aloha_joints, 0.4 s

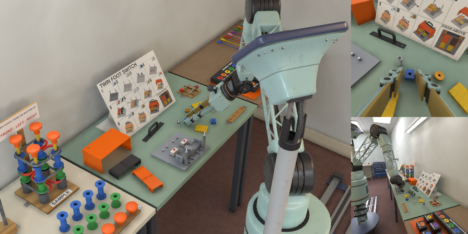R joints 50 54 110 87 44 -157, 709 -449 30, 64 31 -70, 44 -90 0, 38. Torso joints 154. Base. Camera -325 1177 1443, 46 -66 -59, -82 -57 1
[0.874, 0.940, 1.924, 1.526, 0.761, -2.742, 0.21, 0.154, 0.000, 0.000, 0.000]

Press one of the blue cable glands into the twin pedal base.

[0.875, 0.940, 1.923, 1.526, 0.762, -2.742, 0.00, 0.154, 0.000, 0.000, 0.000]
